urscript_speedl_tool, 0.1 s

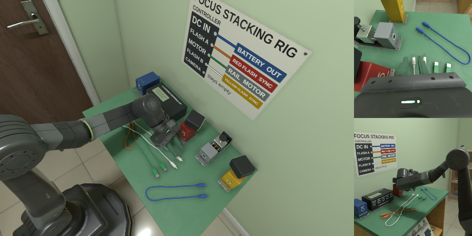R 70 639 277, 57 70 -43, -60 0 -80, 25. Base. Camera 701, 9 82 56, 99 -10 0

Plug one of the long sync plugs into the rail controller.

speedl(in_tool([-0.034, -0.001, 0.067, -0.03, 0.00, 0.03]), a=5)
rq_move(197)
set_base([0.000, 0.000, 0.00])
